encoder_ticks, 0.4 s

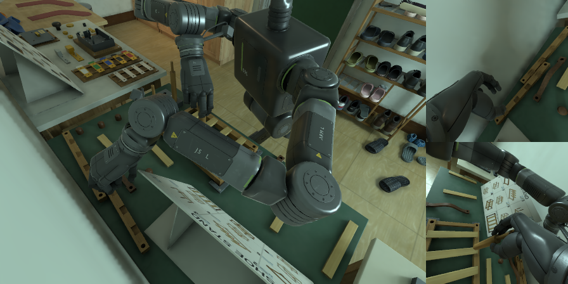R joints 111 14 -78 110 96 -64 18, 342 121 237, -1 0 -100, 14 99 0, 15, tips 14 32 124, 23 62 126, 6 62 126, -10 42 59, -21 41 54. L joints 94 48 -72 99 62 -79 47, 596 226 173, 1 -1 -100, -100 4 -1, 35, tips 15 -22 125, 24 -71 125, 6 -72 125, -10 -41 67, -21 -39 59. Torso joints 191. Base. Camera 533 550 635, -32 -58 -75, -91 41 7
3316,2205,1160,3297,3144,1318,2257,15,14,32,124,23,62,126,6,62,126,-10,42,59,-21,41,54,3118,2600,1232,3175,2752,1152,2581,35,15,-22,125,24,-71,125,6,-72,125,-10,-41,67,-21,-39,59,191,0,0,2048

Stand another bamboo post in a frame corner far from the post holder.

3321,2035,1107,3182,3080,1370,2315,1,16,39,123,23,57,124,7,60,125,-10,41,59,-21,41,54,3117,2600,1231,3176,2751,1152,2580,35,14,-22,125,24,-72,126,6,-72,125,-10,-41,67,-22,-39,59,191,0,0,2048
